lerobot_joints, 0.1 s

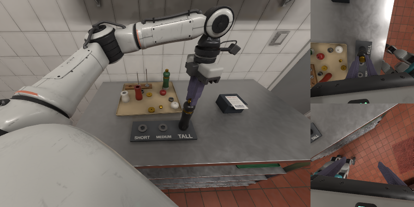R joints -21 126 41 98 -55 98 -150, 396 -351 324, 0 0 -100, 0 -100 0, 128. L joints 103 27 -87 85 101 -100 -159, 493 119 215, 0 0 -100, -63 -78 0, 24. Torso joints 390. Base. Head 36 43. Camera 137 48 504, 59 43 -68, 59 -81 0
{"right_j1.pos": -20.9, "right_j2.pos": 125.7, "right_j3.pos": 40.9, "right_j4.pos": 98.5, "right_j5.pos": -54.6, "right_j6.pos": 98.3, "right_j7.pos": -149.8, "right_grip.pos": 100, "left_j1.pos": 102.8, "left_j2.pos": 27.0, "left_j3.pos": -86.7, "left_j4.pos": 85.4, "left_j5.pos": 100.8, "left_j6.pos": -99.9, "left_j7.pos": -159.3, "left_grip.pos": 19, "t1.pos": 390.2, "forward.pos": 0.0, "left.pos": 0.0, "turn_left.pos": 0.0, "pan.pos": 35.8, "tilt.pos": 43.1}

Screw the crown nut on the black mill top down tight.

{"right_j1.pos": -20.9, "right_j2.pos": 125.7, "right_j3.pos": 41.0, "right_j4.pos": 98.5, "right_j5.pos": -54.6, "right_j6.pos": 98.3, "right_j7.pos": -149.8, "right_grip.pos": 100, "left_j1.pos": 102.7, "left_j2.pos": 26.9, "left_j3.pos": -86.6, "left_j4.pos": 85.4, "left_j5.pos": 100.8, "left_j6.pos": -99.9, "left_j7.pos": -160.0, "left_grip.pos": 14, "t1.pos": 390.3, "forward.pos": 0.0, "left.pos": 0.0, "turn_left.pos": 0.0, "pan.pos": 35.8, "tilt.pos": 43.1}
